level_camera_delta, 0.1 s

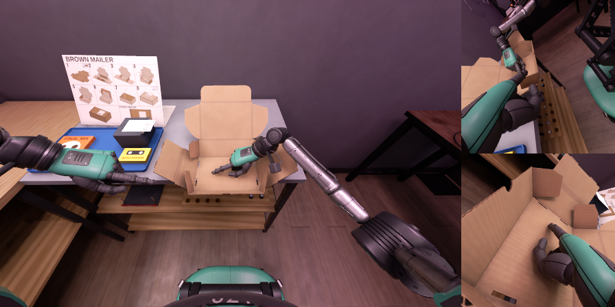R 35 503 331, -1 100 0, -100 -1 5, 0, tips 36 82 86, 28 145 95, 5 34 75, -9 33 67, -21 34 62. L -295 361 192, -1 100 1, -98 0 -20, 0, tips 37 -83 86, 27 -146 94, 6 -35 72, -9 -33 67, -20 -34 62. Base. Head 0 41. Camera 1285, 0 75 66, 100 0 0

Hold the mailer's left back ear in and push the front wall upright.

R502507499499500496500t500500500i501491510m498499493r500500501l500500500 L517490507500502500524t486550534i495539528m499472546r497473546l495476538 B500500500
